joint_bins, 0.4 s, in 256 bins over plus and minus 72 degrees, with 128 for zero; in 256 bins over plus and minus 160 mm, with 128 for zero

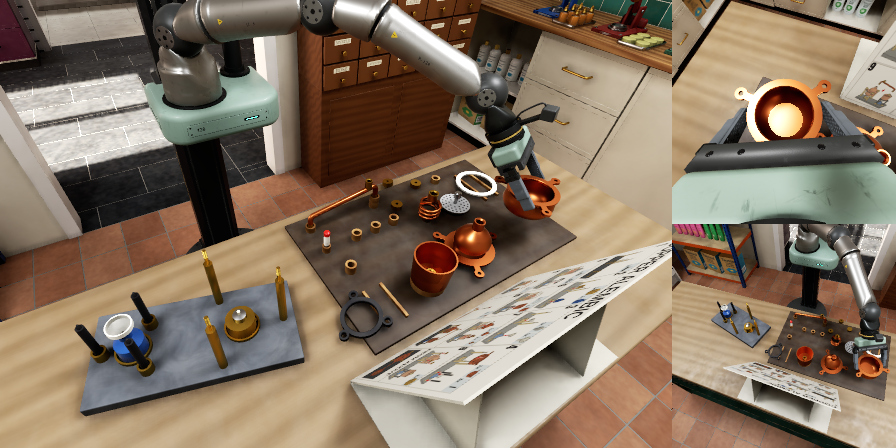R joints -38 70 -3 43 -8 26 16, 747 497 120, 59 31 -74, 47 -88 0, 105. Torso joints 583. Base. Camera 1053 -181 588, -61 39 -69, 51 86 4

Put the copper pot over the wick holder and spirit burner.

118 109 103 156 128 127 160 219 128 128 128 128
